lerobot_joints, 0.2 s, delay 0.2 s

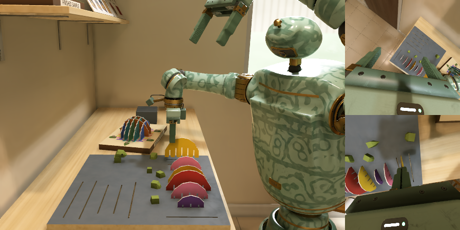R joints 107 58 -83 125 -125 117 52, 444 -235 109, 2 1 -100, -41 -91 -1, 2. L joints 154 22 -86 80 150 -129 106, 522 107 473, 53 0 -85, 0 -100 0, 110. Torso joints 198. Base. Camera 916 751 490, -42 -87 -26, -90 43 2
{"right_j1.pos": 106.8, "right_j2.pos": 57.8, "right_j3.pos": -83.4, "right_j4.pos": 125.0, "right_j5.pos": -124.6, "right_j6.pos": 117.3, "right_j7.pos": 52.4, "right_grip.pos": 2, "left_j1.pos": 154.2, "left_j2.pos": 22.3, "left_j3.pos": -86.4, "left_j4.pos": 79.8, "left_j5.pos": 150.4, "left_j6.pos": -129.0, "left_j7.pos": 105.9, "left_grip.pos": 100, "t1.pos": 198.0, "forward.pos": 0.0, "left.pos": 0.0, "turn_left.pos": 0.0}

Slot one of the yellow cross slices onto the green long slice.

{"right_j1.pos": 112.2, "right_j2.pos": 70.6, "right_j3.pos": -84.9, "right_j4.pos": 119.9, "right_j5.pos": -124.2, "right_j6.pos": 121.9, "right_j7.pos": 35.3, "right_grip.pos": 0, "left_j1.pos": 154.3, "left_j2.pos": 22.3, "left_j3.pos": -86.4, "left_j4.pos": 79.8, "left_j5.pos": 150.4, "left_j6.pos": -129.0, "left_j7.pos": 105.9, "left_grip.pos": 100, "t1.pos": 198.0, "forward.pos": 0.0, "left.pos": 0.0, "turn_left.pos": 0.0}
